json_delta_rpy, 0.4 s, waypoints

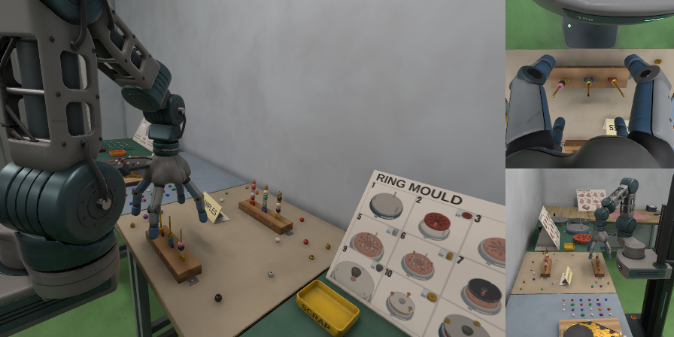R 299 -9 125, 0 0 -100, 71 70 0, 156, tips 0 -87 158, 88 0 158, 0 88 158, -88 0 158. Base. Camera 79 -560 442, 64 71 -31, 76 -65 7

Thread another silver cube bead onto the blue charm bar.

{"arm": {"position": {"x": 4.5, "y": 35.8, "z": 30.0}, "rotation": {"roll": 0.1, "pitch": 0.0, "yaw": -4.9}, "grip": 0.76, "thumb": {"thumb_x": 0.0, "thumb_y": 18.2, "thumb_z": -0.9}, "index": {"index_x": -19.3, "index_y": 0.0, "index_z": -0.3}, "middle": {"middle_x": 0.0, "middle_y": -18.0, "middle_z": -0.8}, "ring": {"ring_x": 19.2, "ring_y": 0.0, "ring_z": -0.4}}}
